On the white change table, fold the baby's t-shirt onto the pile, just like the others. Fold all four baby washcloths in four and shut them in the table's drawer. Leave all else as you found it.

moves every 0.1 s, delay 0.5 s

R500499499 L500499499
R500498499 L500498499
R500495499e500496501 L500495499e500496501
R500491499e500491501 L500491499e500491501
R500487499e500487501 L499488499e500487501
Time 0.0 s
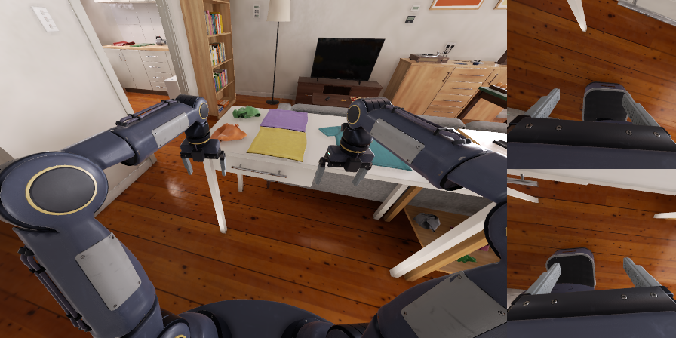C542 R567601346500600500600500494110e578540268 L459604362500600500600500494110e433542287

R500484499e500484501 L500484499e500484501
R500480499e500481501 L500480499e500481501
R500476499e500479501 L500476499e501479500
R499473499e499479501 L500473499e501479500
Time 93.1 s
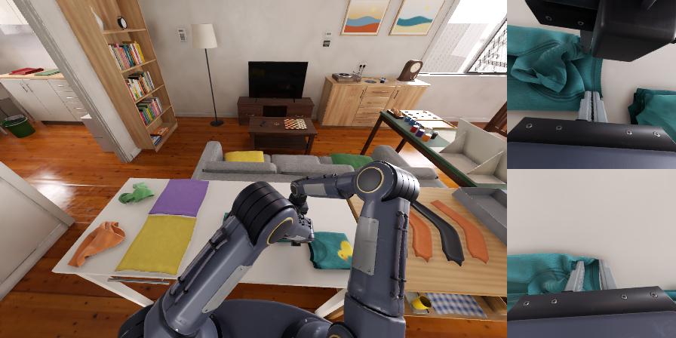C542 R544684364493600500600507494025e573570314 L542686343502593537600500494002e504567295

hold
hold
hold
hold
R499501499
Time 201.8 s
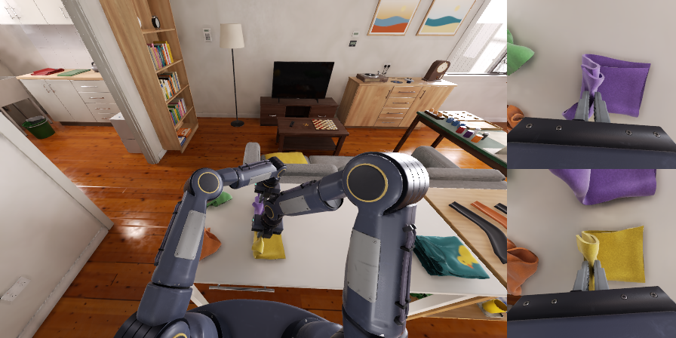C542 R509671336478597508597523495008e555551299 L512671380477597501597523495008e466592333

R507511498501500505500 L508511498500500505500
R505508499501500504500 L504508499500500503500
R502504499 L501504498501500502500
R500501499500500501500
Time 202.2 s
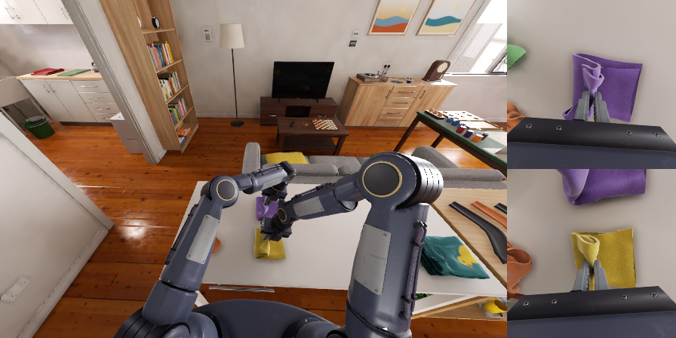C542 R515677336468594509595532496008e565555302 L519677380468595502594532495008e478599332

L499500499
hold
hold
hold
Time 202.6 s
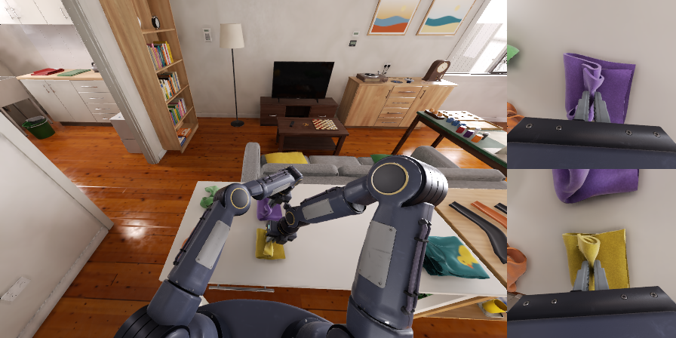C542 R517680336464593509593536497008e571559305 L520680380464593502593536495008e484604330

hold
R499500499
R498500499 L498500499
hold
L498499499
R499500499
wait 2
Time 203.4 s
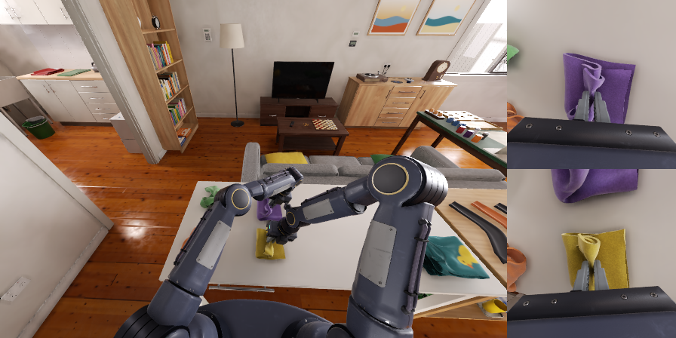C542 R517680336464593509593536496008e571559305 L520680380464593502593536495008e484604330

R500497499500500500524 L500497499500500500524
R500495499 L500495499
R501494499 L501494499
R502495499 L502495499
R502495499 L503495498
R502495499 L502494498
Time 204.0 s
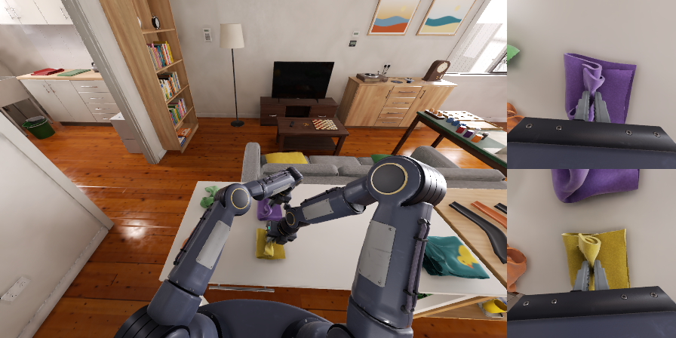C542 R517680336465593509593536496008e571559305 L520680380464593502593536495008e484604330

R502491499 L502490499
R502485499 L502485499
R502480499 L502480499
R502480499 L501479499
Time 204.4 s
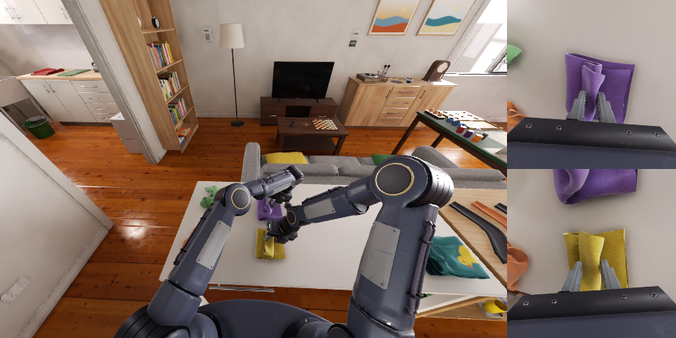C542 R518678336464593509593536496032e572558303 L521678380464593502593536495032e484603330

R501487499 L500487499
L500495499
hold
hold
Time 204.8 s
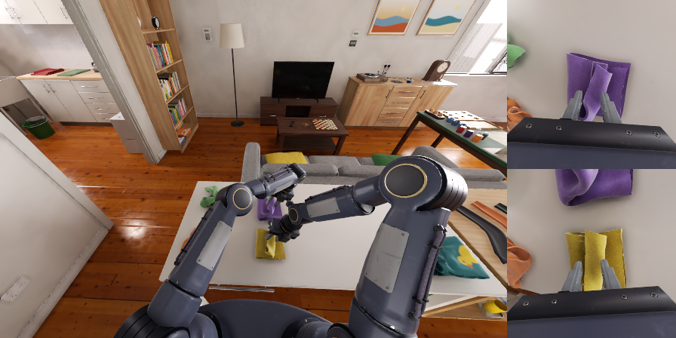C542 R519673336464593509593536496032e574554298 L522673380464593502593536495032e485601329

hold
R500495499499500499500 L490493498500500497500e481492506
R500490499498500498500 L479485497499500494500
R500485499498499497500 L469476496499500491500
